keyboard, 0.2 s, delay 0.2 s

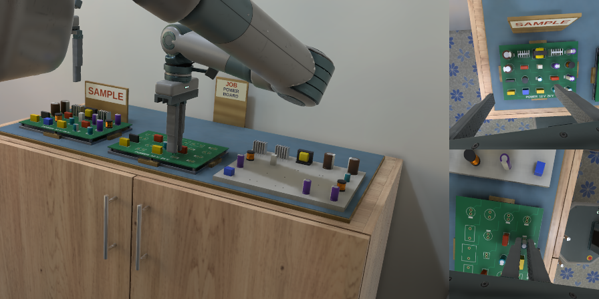R -93 388 1189, 0 100 0, -42 0 -91, 13. L -455 278 1424, 0 100 0, 94 0 -33, 128. Base. Camera 446, 2 31 95, 100 -8 0

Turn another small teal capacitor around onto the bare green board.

R> f4 x3
